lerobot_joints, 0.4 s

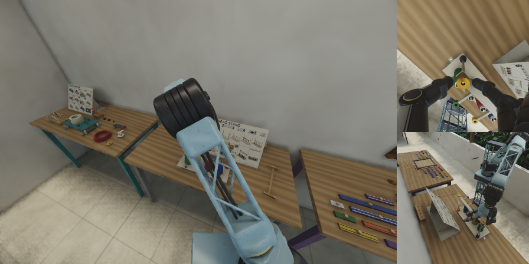R joints -50 40 -38 83 26 66 72, 735 327 234, 0 0 -100, 44 -90 0, 37, tips 0 -31 176, 30 125 157, 0 29 178, -30 122 159. Torso joints 488. Base. Camera 25 206 828, 77 3 -64, 3 -100 0
{"j1.pos": -49.6, "j2.pos": 40.2, "j3.pos": -37.7, "j4.pos": 82.8, "j5.pos": 25.7, "j6.pos": 65.8, "j7.pos": 71.7, "grip.pos": 24, "thumb_x.pos": 0.0, "thumb_y.pos": -31.1, "thumb_z.pos": 175.9, "index_x.pos": 30.3, "index_y.pos": 124.6, "index_z.pos": 156.8, "middle_x.pos": 0.0, "middle_y.pos": 28.9, "middle_z.pos": 177.8, "ring_x.pos": -30.3, "ring_y.pos": 121.9, "ring_z.pos": 159.5, "t1.pos": 487.7, "forward.pos": 0.0, "left.pos": 0.0, "turn_left.pos": 0.0}

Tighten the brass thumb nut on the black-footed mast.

{"j1.pos": -43.8, "j2.pos": 37.5, "j3.pos": -27.7, "j4.pos": 83.2, "j5.pos": 18.7, "j6.pos": 63.6, "j7.pos": 34.2, "grip.pos": 24, "thumb_x.pos": 0.0, "thumb_y.pos": -31.6, "thumb_z.pos": 175.4, "index_x.pos": 30.3, "index_y.pos": 124.3, "index_z.pos": 157.1, "middle_x.pos": 0.0, "middle_y.pos": 29.1, "middle_z.pos": 177.8, "ring_x.pos": -30.3, "ring_y.pos": 125.8, "ring_z.pos": 155.7, "t1.pos": 487.2, "forward.pos": 0.0, "left.pos": 0.0, "turn_left.pos": 0.0}
